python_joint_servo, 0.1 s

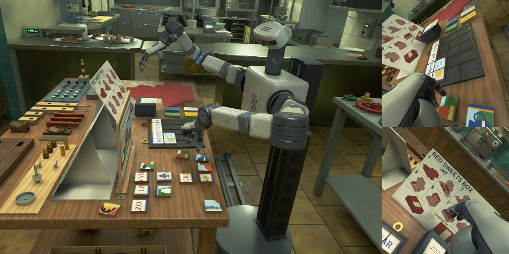R joints 97 62 -59 104 -102 97 -142, 534 -324 279, 0 0 -100, 100 0 0, 96, tips 15 -12 123, 21 106 124, 4 106 125, -13 107 122, -28 104 102. L joints 112 58 -115 128 100 -38 -6, 419 108 68, 2 -5 -100, -32 95 -5, 38, tips 15 -10 124, 15 -83 125, 7 -43 74, -10 -40 66, -21 -40 59. Torso joints 602. Base. Camera 718 1161 667, -24 -87 -43, -97 23 6
right.servo_j([1.701, 1.084, -1.030, 1.817, -1.779, 1.699, -2.485])
right.gripper.move(0.096)
right.move_thumb(0.015, -0.012, 0.123)
right.move_index(0.021, 0.106, 0.124)
right.move_middle(0.004, 0.106, 0.125)
right.move_ring(-0.013, 0.107, 0.122)
right.move_little(-0.028, 0.104, 0.102)
left.servo_j([1.956, 1.007, -2.001, 2.234, 1.740, -0.670, -0.109])
left.gripper.move(0.038)
left.move_thumb(0.015, -0.010, 0.124)
left.move_index(0.015, -0.083, 0.125)
left.move_middle(0.007, -0.043, 0.074)
left.move_ring(-0.010, -0.040, 0.066)
left.move_little(-0.021, -0.040, 0.059)
torso.move(0.602)
base.move(0.000, 0.000, 0.000)

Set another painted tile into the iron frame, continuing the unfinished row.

right.servo_j([1.701, 1.084, -1.030, 1.818, -1.779, 1.700, -2.485])
left.servo_j([1.881, 1.122, -1.930, 2.173, 2.027, -0.856, -0.648])
left.move_middle(0.007, -0.044, 0.074)
